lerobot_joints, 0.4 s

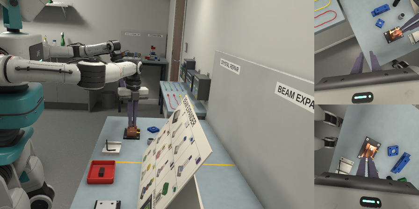R joints 88 9 -92 69 -91 87 -38, 526 -21 69, 0 0 -100, 99 13 0, 9. L joints 79 54 -70 104 -98 83 23, 525 220 143, 28 -21 -94, -44 -89 7, 24. Torso joints 389. Base. Camera 390 -1026 497, 23 92 -31, 97 -22 6
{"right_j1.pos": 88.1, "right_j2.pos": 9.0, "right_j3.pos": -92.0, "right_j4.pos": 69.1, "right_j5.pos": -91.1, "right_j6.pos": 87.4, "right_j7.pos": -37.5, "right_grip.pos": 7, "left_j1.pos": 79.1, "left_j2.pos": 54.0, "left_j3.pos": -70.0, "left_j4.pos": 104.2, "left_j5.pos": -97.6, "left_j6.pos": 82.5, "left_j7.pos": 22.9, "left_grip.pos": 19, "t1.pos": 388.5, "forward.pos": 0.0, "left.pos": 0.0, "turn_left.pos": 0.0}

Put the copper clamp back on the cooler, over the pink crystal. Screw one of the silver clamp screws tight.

{"right_j1.pos": 87.4, "right_j2.pos": 8.8, "right_j3.pos": -91.8, "right_j4.pos": 68.6, "right_j5.pos": -91.6, "right_j6.pos": 87.3, "right_j7.pos": 16.7, "right_grip.pos": 0, "left_j1.pos": 80.4, "left_j2.pos": 55.7, "left_j3.pos": -71.5, "left_j4.pos": 109.3, "left_j5.pos": -105.4, "left_j6.pos": 86.8, "left_j7.pos": 42.2, "left_grip.pos": 19, "t1.pos": 393.8, "forward.pos": 0.0, "left.pos": 0.0, "turn_left.pos": 0.0}
